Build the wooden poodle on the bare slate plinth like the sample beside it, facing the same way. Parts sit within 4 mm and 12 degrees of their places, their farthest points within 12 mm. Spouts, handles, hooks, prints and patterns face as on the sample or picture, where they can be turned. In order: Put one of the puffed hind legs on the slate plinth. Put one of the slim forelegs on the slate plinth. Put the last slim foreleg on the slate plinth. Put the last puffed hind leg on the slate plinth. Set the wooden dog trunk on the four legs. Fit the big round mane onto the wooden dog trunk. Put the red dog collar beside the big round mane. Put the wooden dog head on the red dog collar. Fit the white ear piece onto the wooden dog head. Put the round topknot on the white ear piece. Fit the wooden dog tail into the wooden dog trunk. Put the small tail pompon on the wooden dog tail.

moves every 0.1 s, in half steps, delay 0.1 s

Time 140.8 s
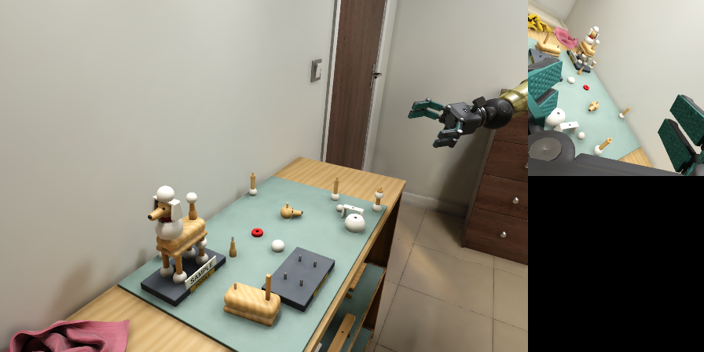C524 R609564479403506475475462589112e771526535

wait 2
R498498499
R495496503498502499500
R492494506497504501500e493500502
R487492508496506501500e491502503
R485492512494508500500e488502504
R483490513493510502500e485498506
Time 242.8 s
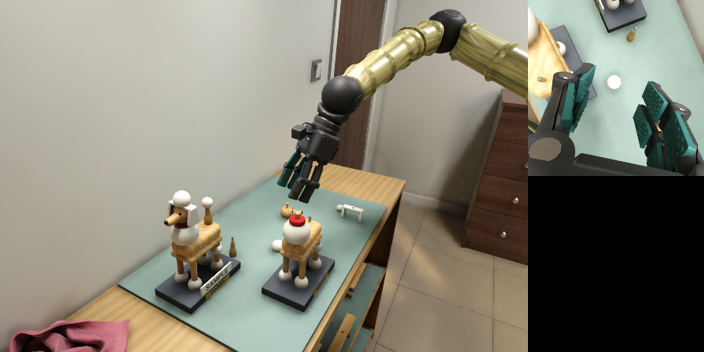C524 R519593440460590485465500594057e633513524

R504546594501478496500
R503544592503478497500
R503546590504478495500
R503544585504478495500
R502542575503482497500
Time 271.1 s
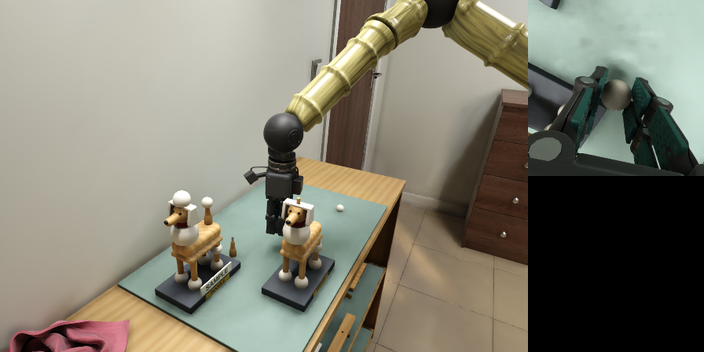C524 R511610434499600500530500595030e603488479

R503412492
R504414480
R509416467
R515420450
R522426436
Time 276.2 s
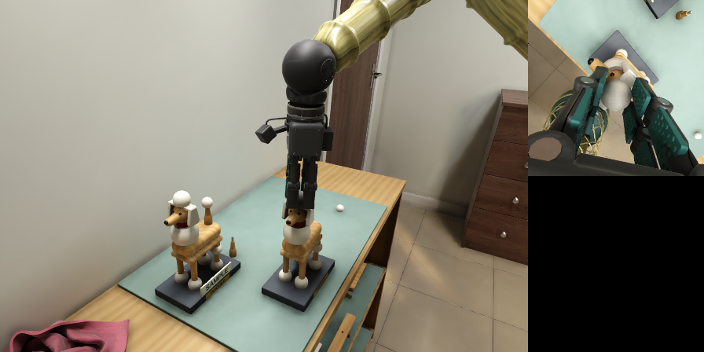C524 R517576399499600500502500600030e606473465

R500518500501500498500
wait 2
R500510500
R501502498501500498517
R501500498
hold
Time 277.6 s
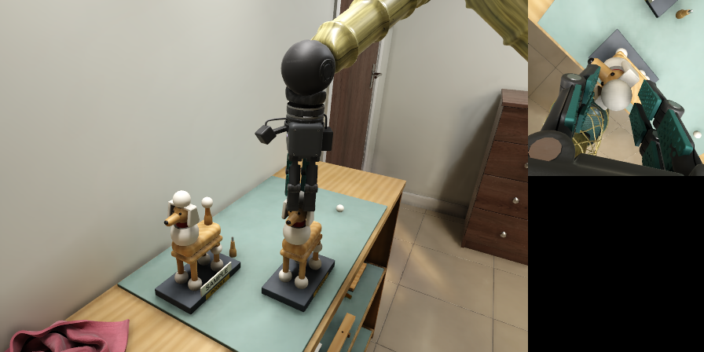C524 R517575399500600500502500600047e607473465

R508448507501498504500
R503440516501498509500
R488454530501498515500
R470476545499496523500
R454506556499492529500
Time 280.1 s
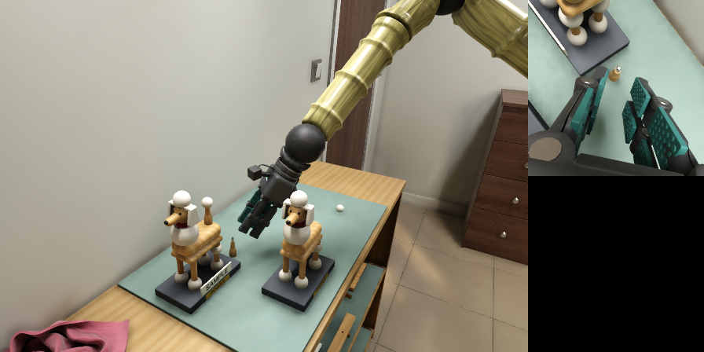C524 R493612429448585494490500599029e603484475

R489522496e483508482
R485534495e476516477
R481540494e473524480
R482542496e472526482
R484536499501500503500e475522485
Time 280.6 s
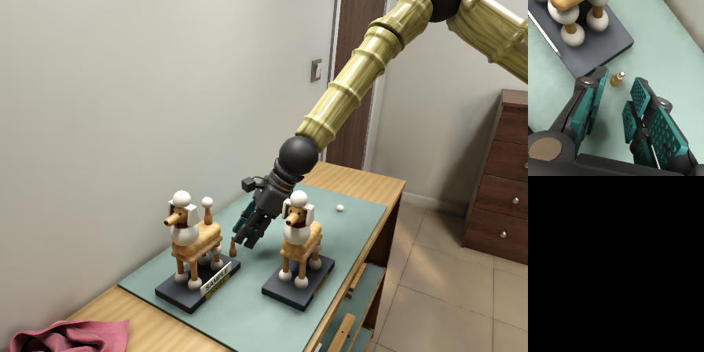C524 R489621428448586494490500599029e597489470

R488526498e482518490
R492516497e489512494
R496508499e495506496
Re499500497
hold
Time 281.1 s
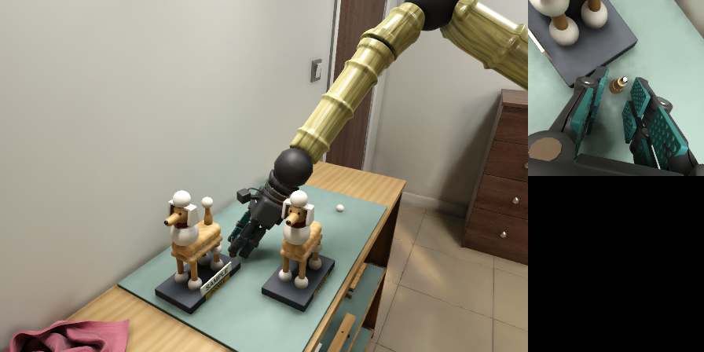C524 R487625428448585495490500599029e594492468

hold
R501500498500500500471
hold
hold
hold
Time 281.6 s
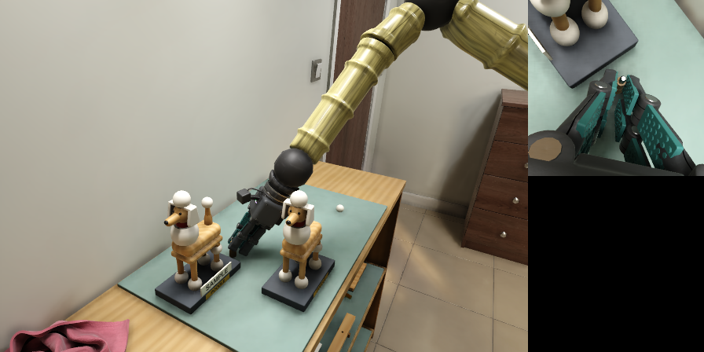C524 R487625428448585495490500599010e594492468

hold
hold
R500482500
R500462500
R503438499
R508424496
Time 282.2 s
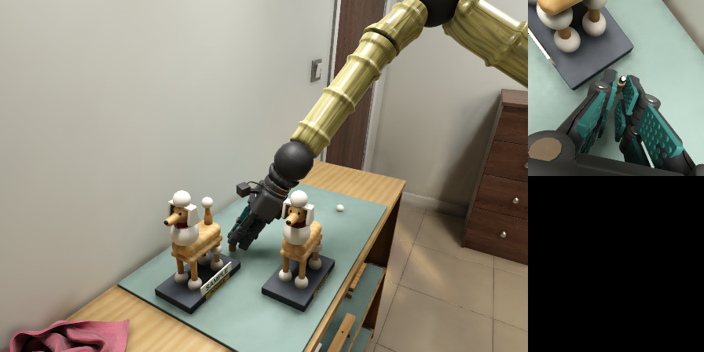C524 R487618428447585495490500599010e597488470

R519416494498502499500
R533418490
R553424482498504499500e552440503
R569436477
R584448471500506500500
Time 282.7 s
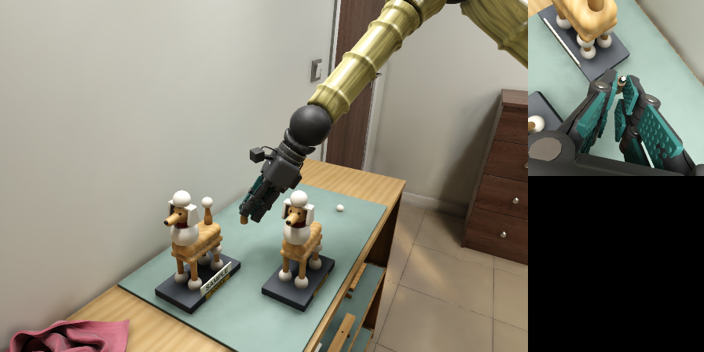C524 R498597424447585495492501600010e611474473

R592460470498508499500
R598466467498508499500
R596468467498506499500
R585470472499506497500
R571478477499504497500
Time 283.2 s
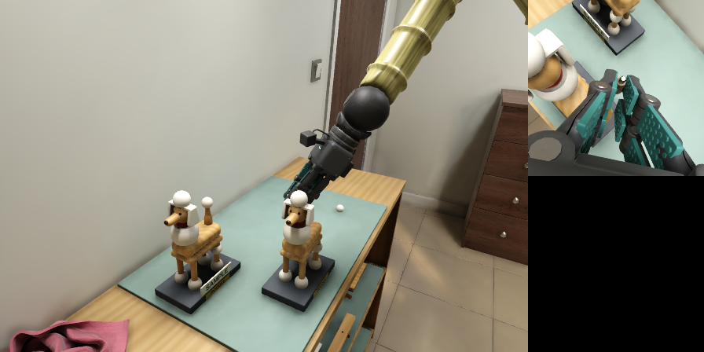C524 R523587416446584497499503600010e627457469

R549498485498504499500
R528512491498502499500
R510514495
R503506497
hold
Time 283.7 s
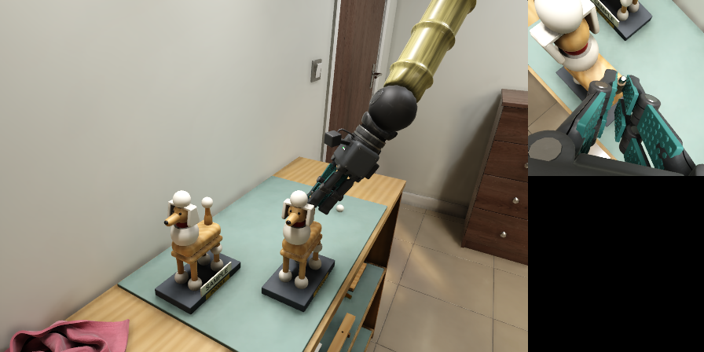C524 R531588414447584497500504600010e630455468

hold
R499504497
R499510497
R499514497
R500514500
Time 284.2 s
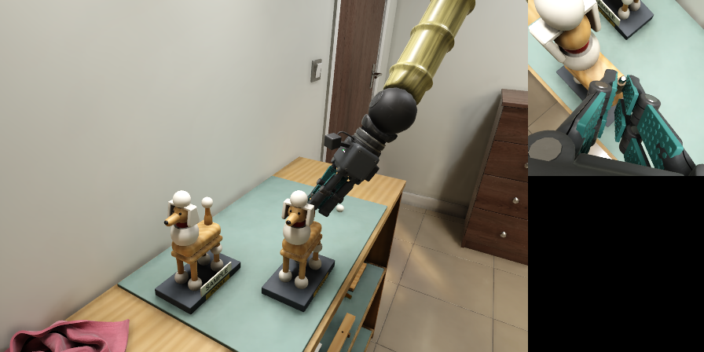C524 R531589413447585497500504600010e628456468

R500516500
R500520500
R498524499
R498526499499500497500
R498518499
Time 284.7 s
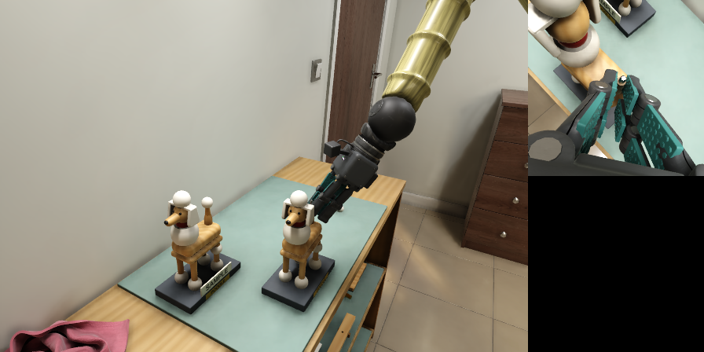C524 R530592413446584497500504600010e626459469

R498518499
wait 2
R498508499e496496486
R500502500499500496514e503490484
R501500498e501494490
R501500498501500498500
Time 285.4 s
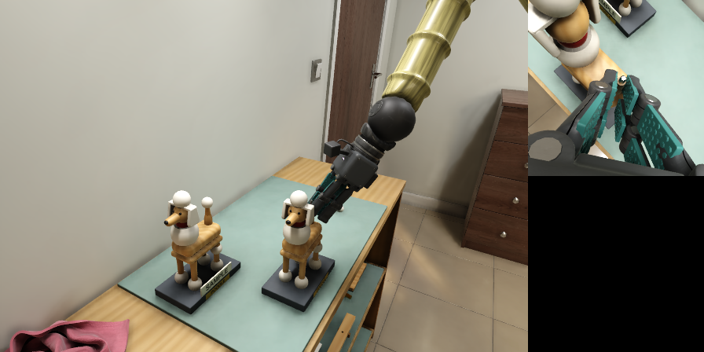C524 R530592413446584496500504600016e626458468

hold
hold
hold
R500486500
R501470503
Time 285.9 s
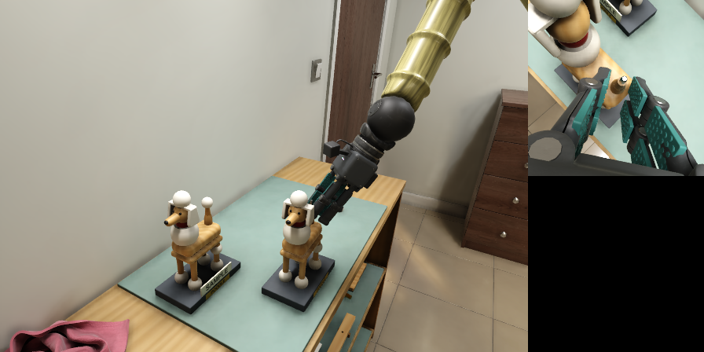C524 R530592413447585497500504600024e627457468

R503448505
R505434510500502500500
R510428520503504499500
R513428532503504499500
R517430544503506497500
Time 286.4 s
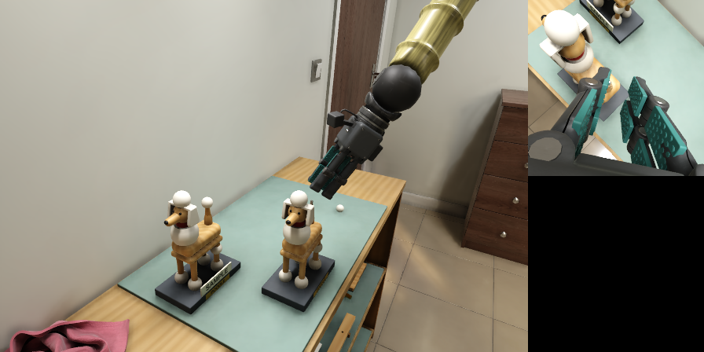C524 R532574418447585499502503600024e640451472

R524436554503508497500
R524448559503510497500
R523458556503508497500
R517470544503506497500
R513482530503506497500
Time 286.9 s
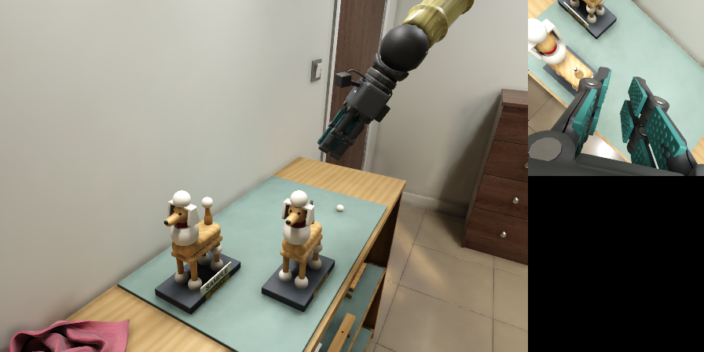C524 R538561433450586504509501600024e656451484

R506492513
R501498503
hold
hold
hold
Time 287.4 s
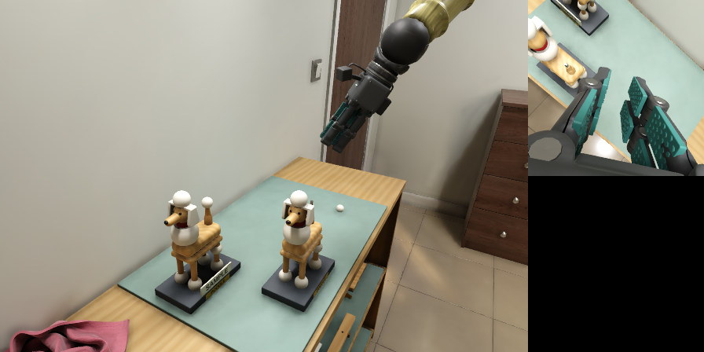C524 R539560435450587506511500599024e657451485

hold
R504510508
R508522520
R516540533
R521554545499500497517
R524562553
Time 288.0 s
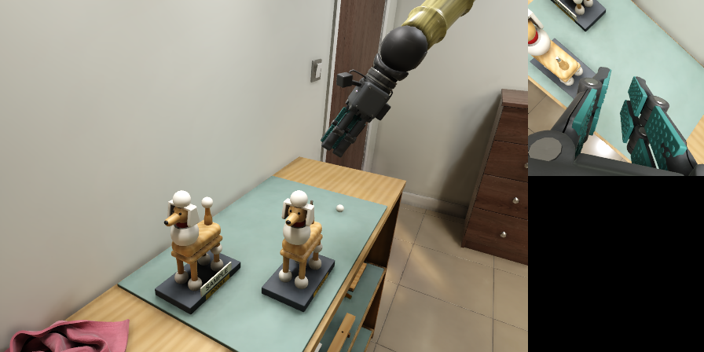C524 R542567440451587506511500599024e658453489

R527570558
R528572560501500498500
R529570558
R526570560
R528572560501500498500
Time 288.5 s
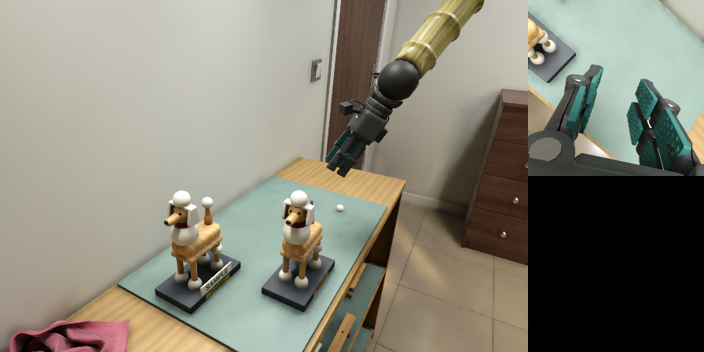C524 R549586456452588505511500599041e658461499

R528572560
R529570558501500498500
R528572560
R527570558501500498500
R526566555
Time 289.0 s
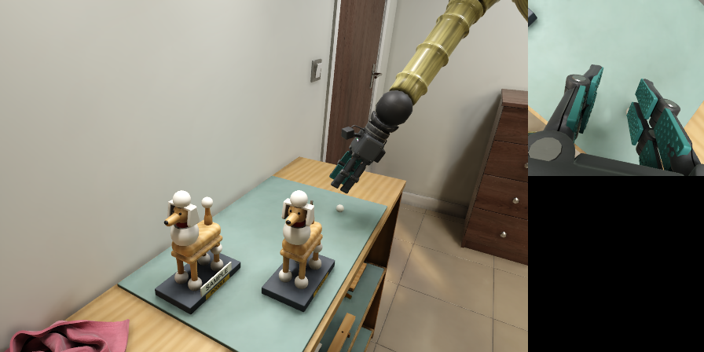C524 R556606472453588505510500599041e660473511

R524558548501502498500
R518542535
R511528523
R505514510
R501502503
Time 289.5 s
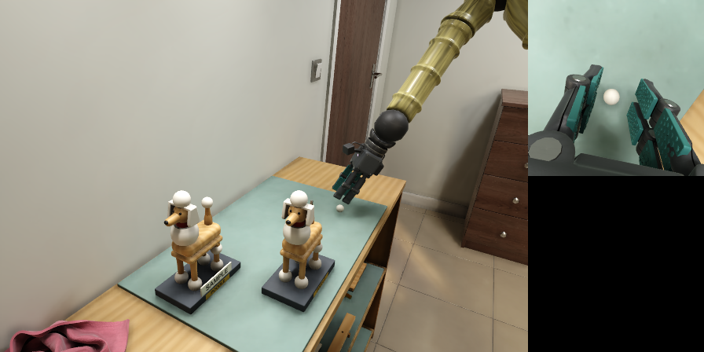C524 R561618483454589505511500599041e662481519

hold
hold
R495508496
R489520494
R484530497
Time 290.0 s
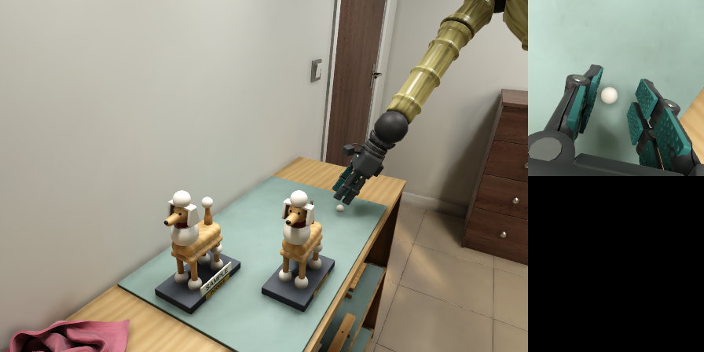C524 R560620483454589505511500599041e660483520

R485532499
R490526499
R492518499
hold
hold
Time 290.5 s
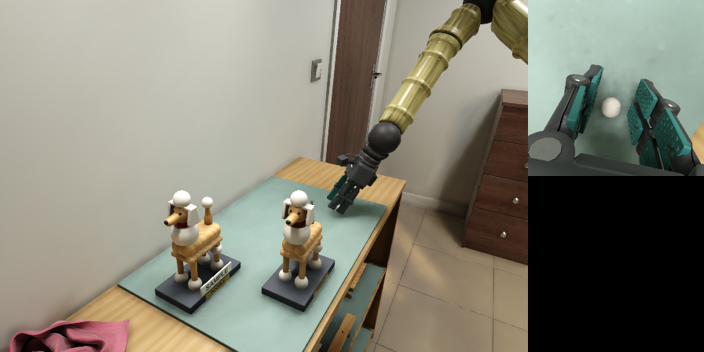C524 R557627483454589505511500599041e656489522

hold
R501500498500500500460
R501500498
hold
hold
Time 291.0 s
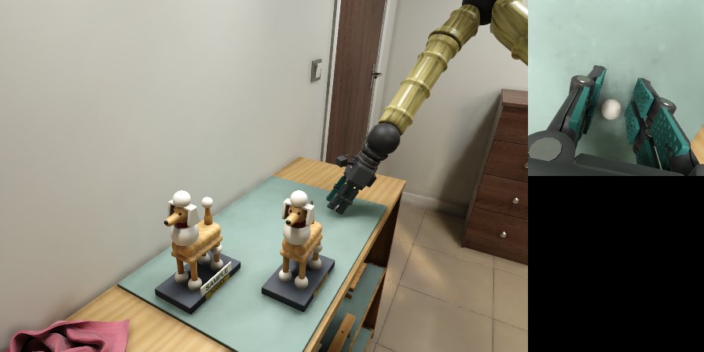C524 R557627483454589505511500599022e656489522

hold
hold
R499484497
R495466490500498500500
R485448470
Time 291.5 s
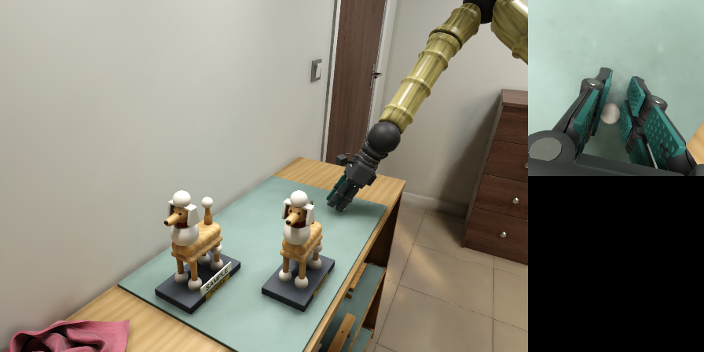C524 R557623482454589505511500599021e656486520

R476442447500498500500
R466444432500498500500
R459446421500496500500
R456446418500496500500
R457446416500496500500
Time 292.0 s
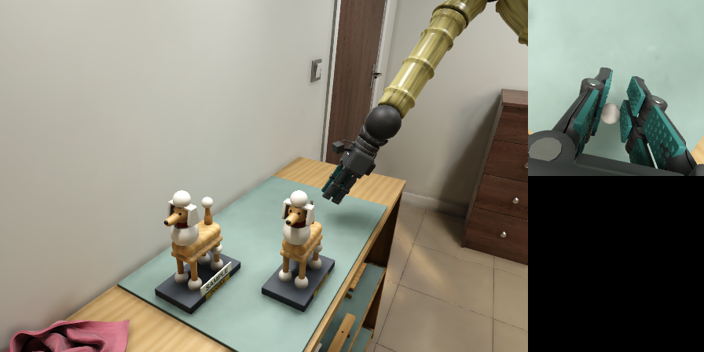C524 R547608464454589504508500600021e647472505

R459446416500496500500
R460446417500496500500
R460448419499496502500
R458448418497496501500
R458448418498496499500
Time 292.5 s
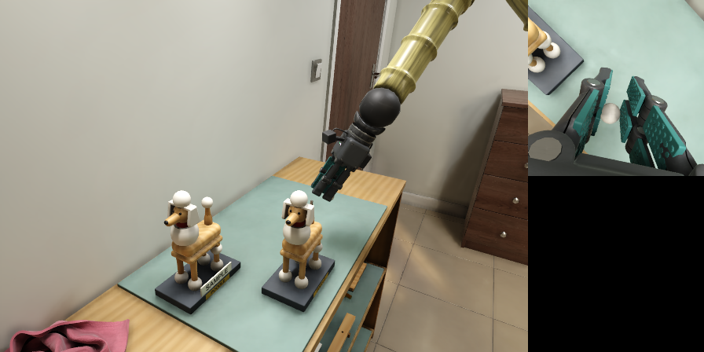C524 R536593441454589503505500600021e638463489

R458446418500496500500
R458446418500496500500
R460448419500496500500
R463456428499496502500
R469464441499496502500
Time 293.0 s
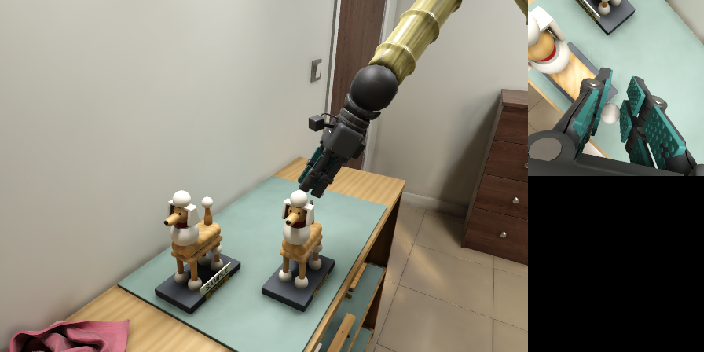C524 R525580419454589502502499600021e630459477

R480484459
R489504477
R496510488
hold
R500498500
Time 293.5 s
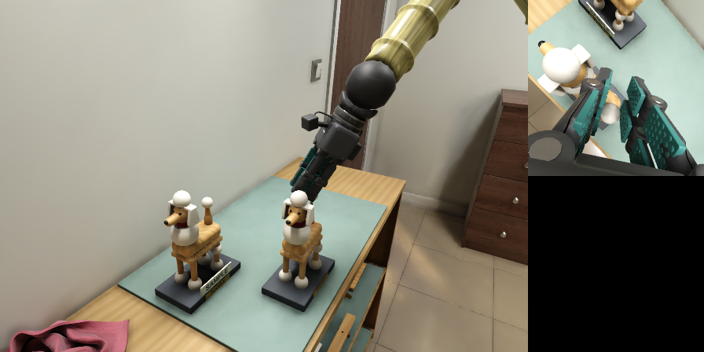C524 R522579413454589501501499600021e627459472

hold
R500500500
R502506501
R502508501
R502510501
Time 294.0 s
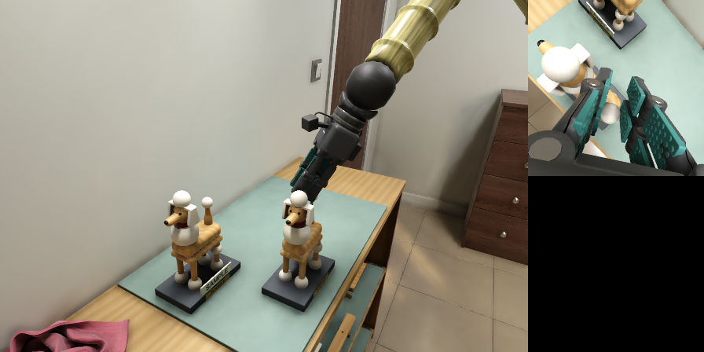C524 R522579413454589501501499600021e627460472

R500512500
R500516500
R500518500e491500490
R500522500e489502488
R498522499e489504490
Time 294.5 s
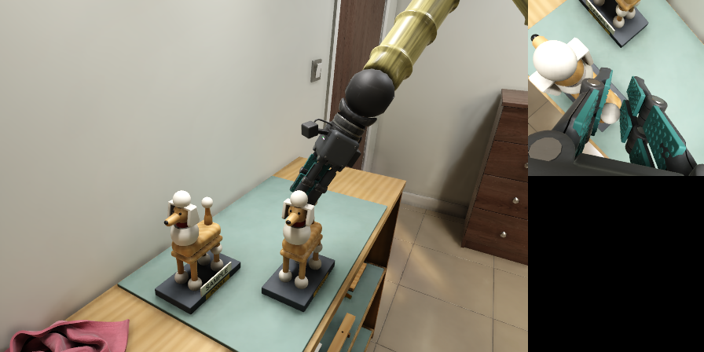C524 R522583413454589501500499600021e625460471

R498518499e491504495
Re493504496
hold
hold
R500506500
R502500501500500500515
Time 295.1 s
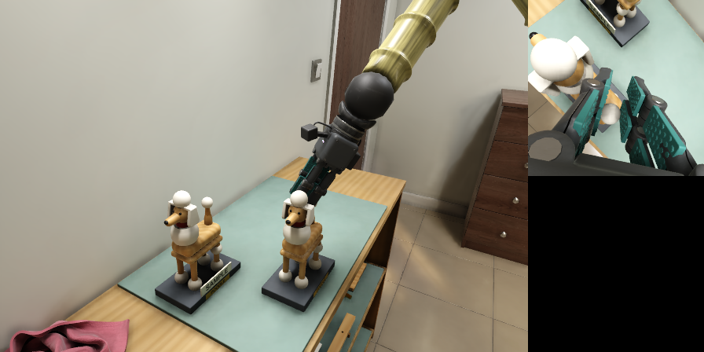C524 R522583413454589501500500600021e625460471

hold
hold
hold
hold
hold
R504484501
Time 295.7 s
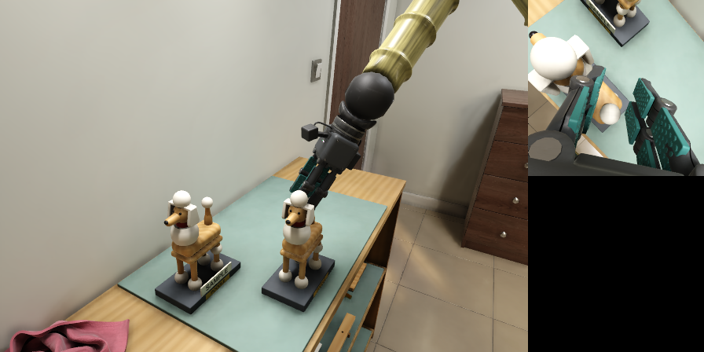C524 R522584413454589501500500600036e625460471

R509468503
R518450517500498500500
R523440533499494502500
R523448558499492502500
R524462578499490502540
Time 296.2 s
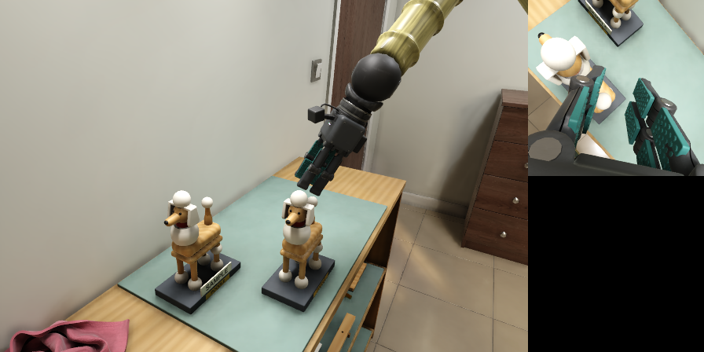C524 R526572419453588499497500600036e637459483

R524478591499488502540
R523486594499486504538e568538593
R521486594501486504500e571544589
R523486594501488504500e573556590
R522488596499488504500e573566590
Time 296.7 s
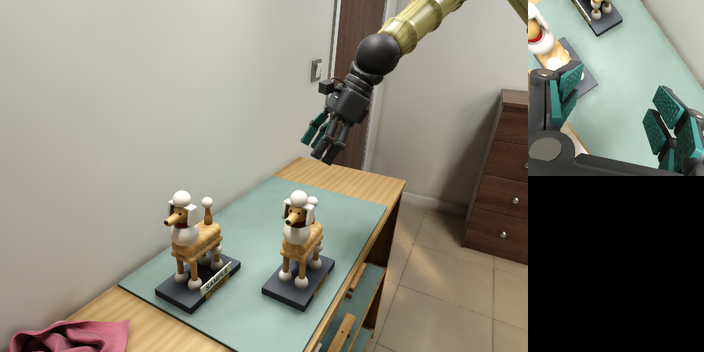C524 R532567444451587493485500599080e657472509

R521486594499486502500
R521486589501488503500
R518488578501490503500
R514492558499492502500e543570553
R509494537499494502500e525568544
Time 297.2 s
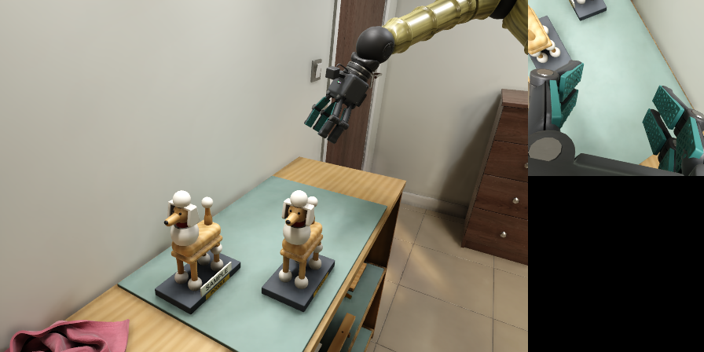C524 R538563468449585486474500596080e674491528

R504496520e511542525
Re502512507
hold
hold
hold
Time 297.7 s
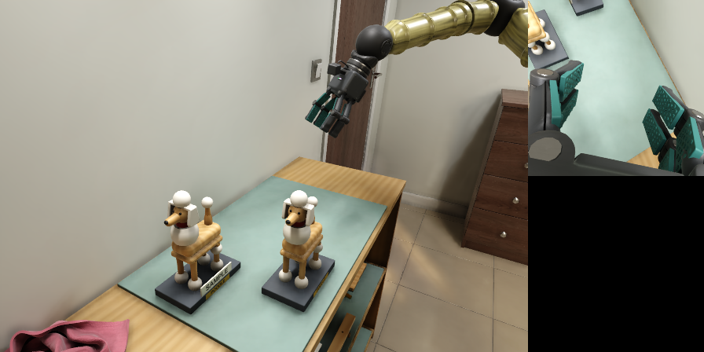C524 R539563471449585485472500596080e675496532

hold
R500502500
R500500500
R500500500
hold
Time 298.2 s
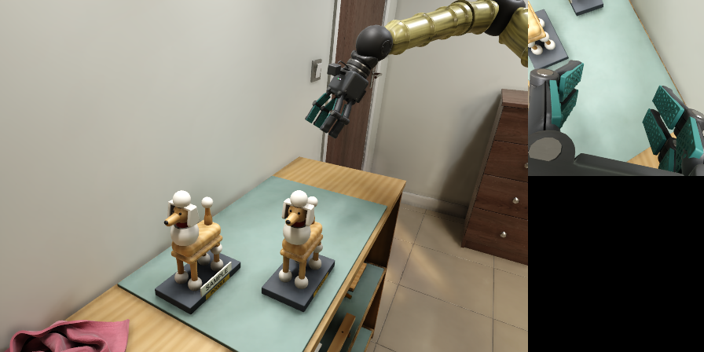C524 R539563472449585485472500596080e675497532

hold
hold
hold
hold
hold
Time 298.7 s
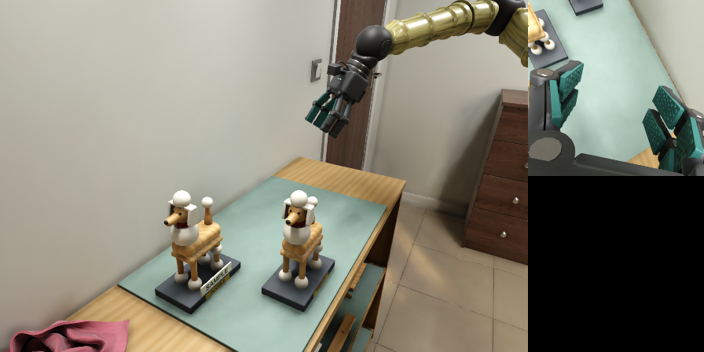C524 R539563472449585485472500596080e675497532

hold
hold
hold
hold
hold
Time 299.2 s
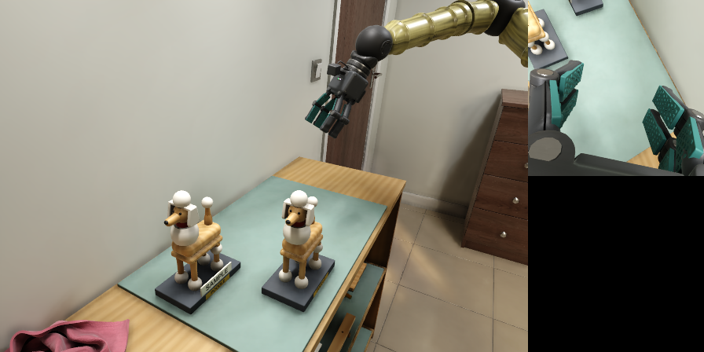C524 R539563472449585485472500596080e675497532

done
